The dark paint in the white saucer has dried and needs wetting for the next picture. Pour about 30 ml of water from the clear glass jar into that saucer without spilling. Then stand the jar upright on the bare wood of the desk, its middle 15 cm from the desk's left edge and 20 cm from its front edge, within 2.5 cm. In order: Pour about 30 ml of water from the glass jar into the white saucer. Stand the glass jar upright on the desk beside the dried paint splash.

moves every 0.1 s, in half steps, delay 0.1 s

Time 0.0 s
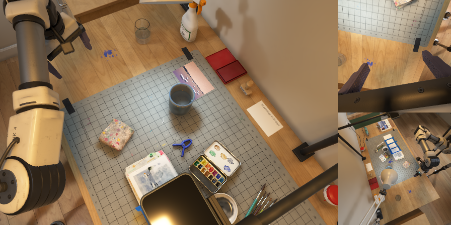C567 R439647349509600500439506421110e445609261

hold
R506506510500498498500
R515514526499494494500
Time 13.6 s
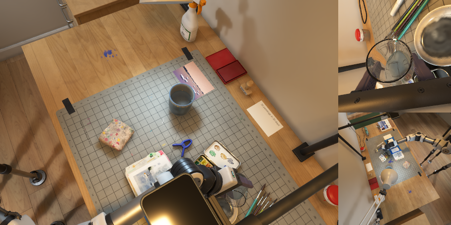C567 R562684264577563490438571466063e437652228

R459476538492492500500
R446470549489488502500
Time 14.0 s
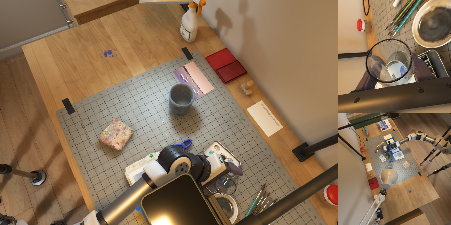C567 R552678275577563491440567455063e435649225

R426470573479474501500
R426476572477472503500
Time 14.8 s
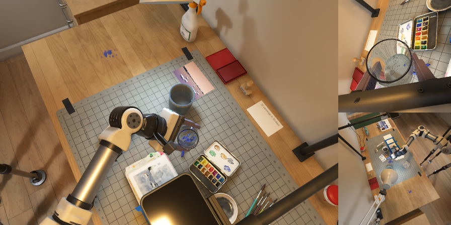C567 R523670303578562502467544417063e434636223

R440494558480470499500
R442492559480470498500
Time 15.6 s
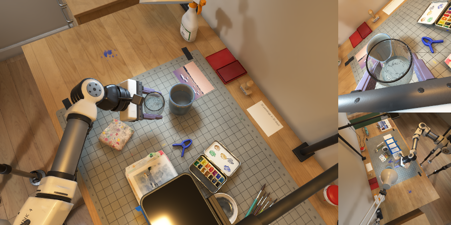C567 R498670328576563518510516402063e437626229

R434504563484468496500
R432504565485468495500e513476532
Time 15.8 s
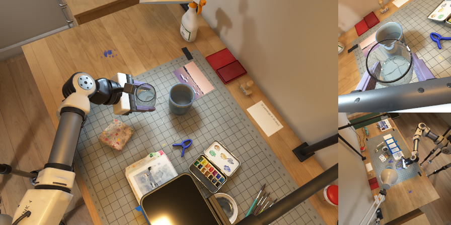C567 R491670335574563523522510403063e439624232

R429506570485466495500
R426508573487466495500
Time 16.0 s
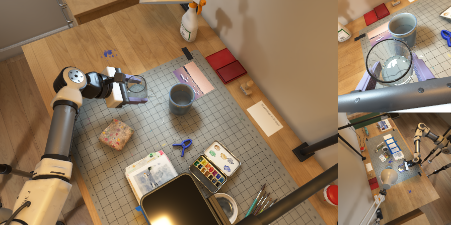C567 R484671343572563529534504406063e440621237

R422512575493470496500
R419514576498474500500e522504556
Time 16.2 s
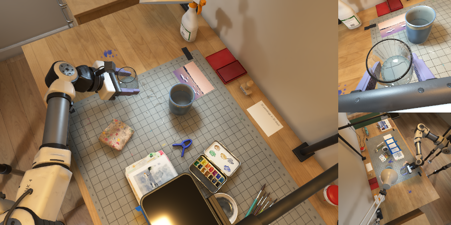C567 R476672351570563535545500410063e443621242

R419516578500476500500e523504561
R419516578500474500500e522510566
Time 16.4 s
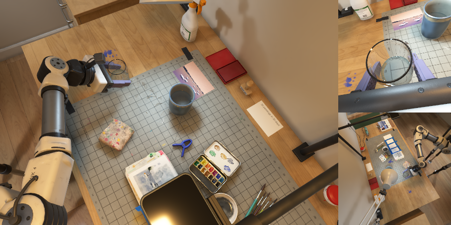C567 R467674359566563541552500415063e445622248

R419520578500474500500e520510566
R419522576500474500500
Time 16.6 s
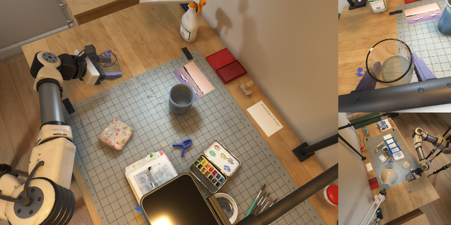C567 R459676368562563547560500420063e448623255

R419524576500476500500
R419526576502476500500
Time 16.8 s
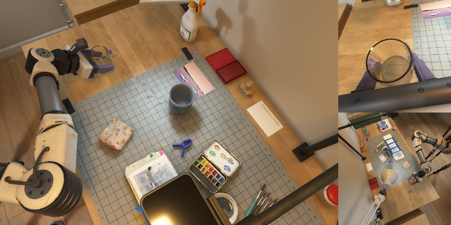C567 R450679376558563552567499426063e450625264

R420530574502474500500e509522576
R420534572500474500500e505518579
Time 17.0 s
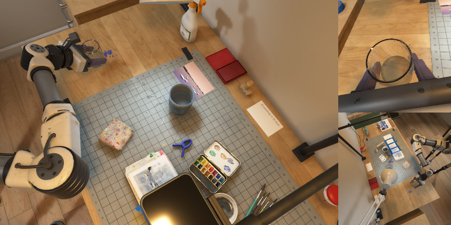C567 R442682384553563558574500433063e451628272

R425538569500476500500e504528575
R431544562500478502500e501534566
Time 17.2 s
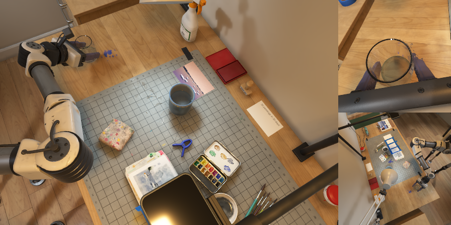C567 R434686392547563562580500440063e452631280

R449542546500484500500e498532553
R465538529500490500500e498528534
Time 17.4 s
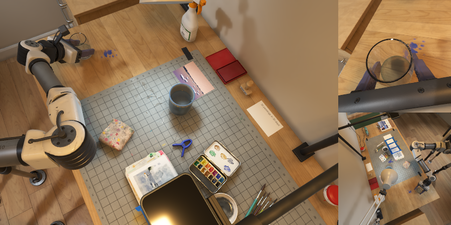C567 R428691398543563565583500445063e451634287

R482532516500494500500e500522516
R492522508e500512510
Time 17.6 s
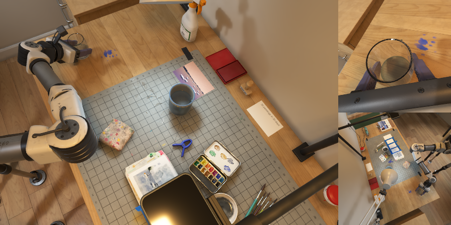C567 R426694400541563566585500447063e451637289

R496512501
hold
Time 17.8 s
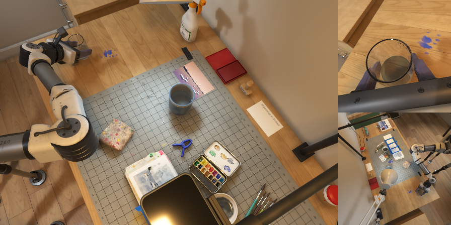C567 R425696400541563566585500447063e451637290

hold
R500502498500500500540
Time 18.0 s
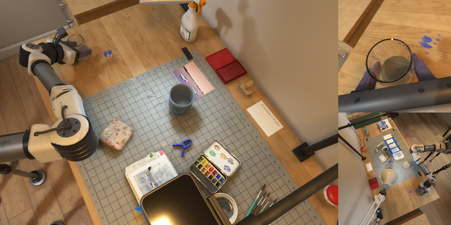C567 R425696400541563566585500447063e451637290

R500502500500500500540
R500502500500500500540
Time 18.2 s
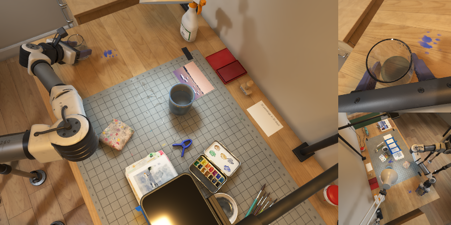C567 R425696400541563566585500447063e451638290

R500502500500500500540
R500502500500500500540
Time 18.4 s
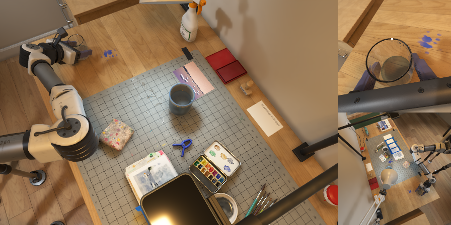C567 R425696400541563566585500447082e451638290

R500500500500500500528
hold
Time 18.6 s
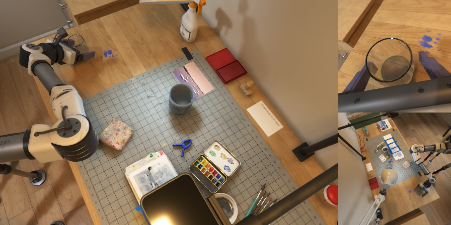C567 R425696400541563566585500447110e451638290

hold
R500496498
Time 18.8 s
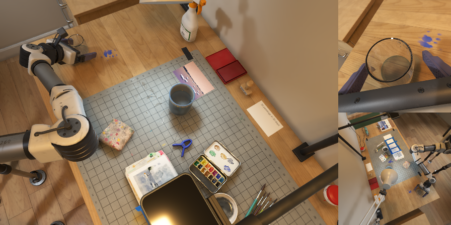C567 R425696400541563566585500447110e451638290

R495482487
R485464474
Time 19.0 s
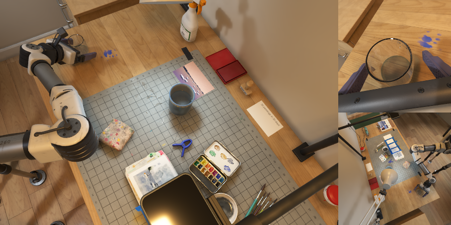C567 R425695399541563566585500447110e451637289

R480434469
R480410469e498438473
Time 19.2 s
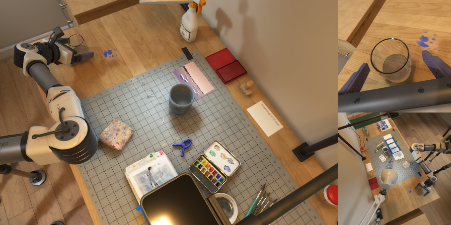C567 R423688396541563566585500447110e451633286

R485394476e494424472
R489394483e492430474
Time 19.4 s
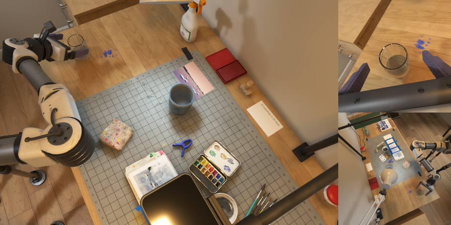C567 R421677393541563566585500447110e451625283

R495414493e492450482
R498438498e492464488
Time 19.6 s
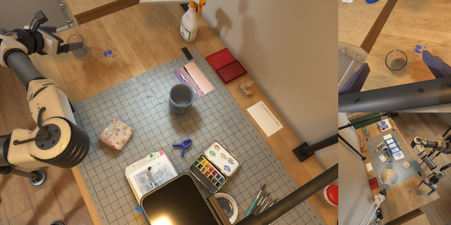C567 R420667392541563566585500447110e450620281

R500468500
hold
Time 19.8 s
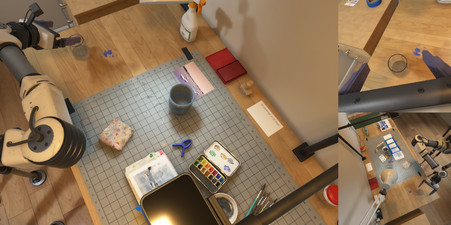C567 R420663392541563566585500447110e449617281

hold
hold
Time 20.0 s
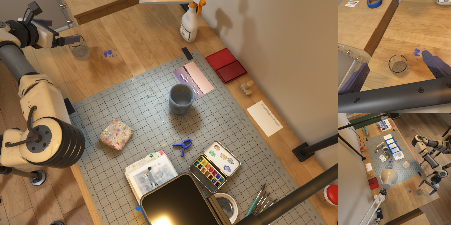C567 R420663392541563566585500447110e449617281

hold
hold
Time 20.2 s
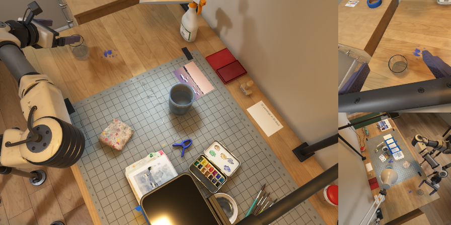C567 R420663392541563566585500447110e449617281

R500500500
hold
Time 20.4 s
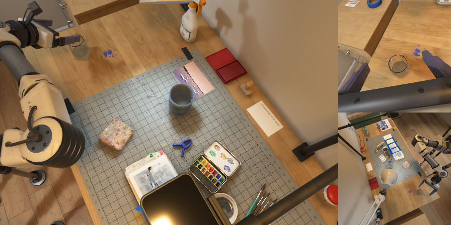C567 R420663392541563566585500447110e449617281

hold
hold
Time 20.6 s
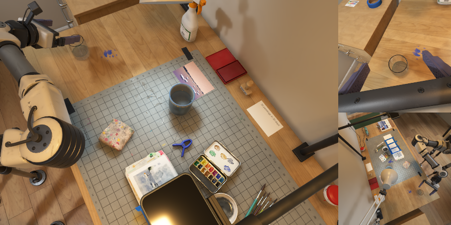C567 R420663392541563566585500447110e449617281

hold
hold
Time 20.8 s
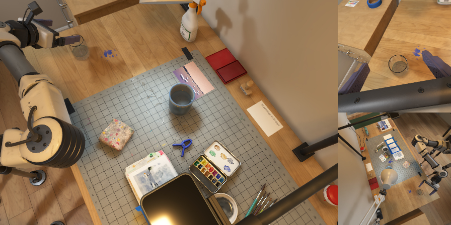C567 R420663392541563566585500447110e449617281

hold
hold
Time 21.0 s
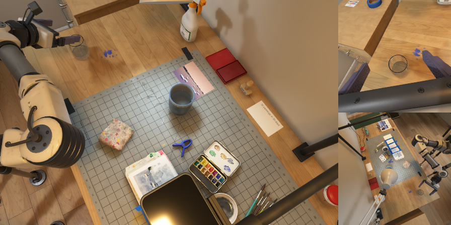C567 R420663392541563566585500447110e449617281

hold
hold
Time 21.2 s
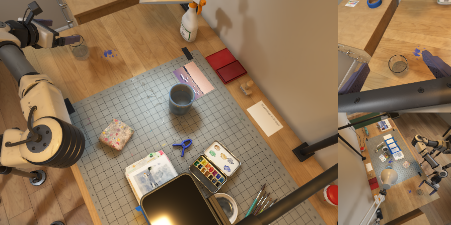C567 R420663392541563566585500447110e449617281

hold
hold
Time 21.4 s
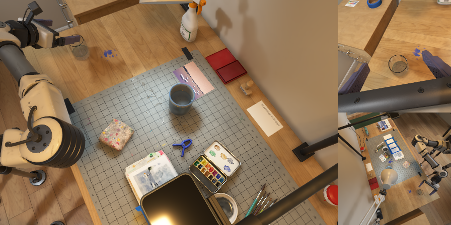C567 R420663392541563566585500447110e449617281

done
